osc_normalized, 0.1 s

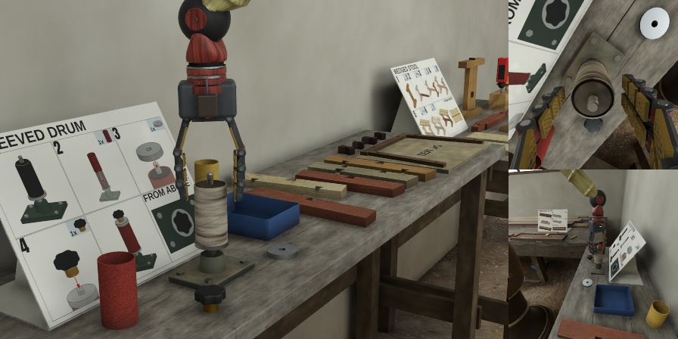R 644 290 155, -1 0 -100, -71 -70 1, 76. Camera -155 1088 475, 64 -73 -25, -75 -66 -1

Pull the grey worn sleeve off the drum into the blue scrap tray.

[-0.001, 0.001, -0.009, 0.000, 0.000, 0.000, -0.15]
